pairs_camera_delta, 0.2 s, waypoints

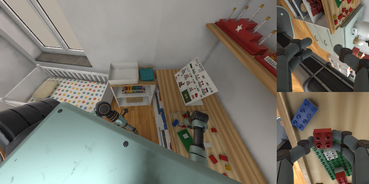R 374 280 763, 0 54 84, 100 0 0, 25, tips 0 -21 145, 12 22 146, -12 22 146. L -31 240 554, 63 68 37, 62 -14 -78, 39, tips 0 29 146, 12 -28 147, -12 -28 147. Base. Camera 868, 0 -54 -84

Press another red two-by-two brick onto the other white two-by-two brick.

R: position x=+17 y=+57 z=-33 rotation rx=+0.0 ry=-10.0 rz=-15.7 grip=-15 thumb thumb_x=+0 thumb_y=+25 thumb_z=-11 index index_x=+0 index_y=-21 index_z=-7 middle middle_x=+0 middle_y=-20 middle_z=-8 | L: position x=+0 y=+0 z=+0 grip=-1 thumb thumb_x=+0 thumb_y=+0 thumb_z=+0 index index_x=+0 index_y=+0 index_z=-1 middle middle_x=+0 middle_y=+0 middle_z=-1 | base forward=+0 left=+0 turn_left=+0.1
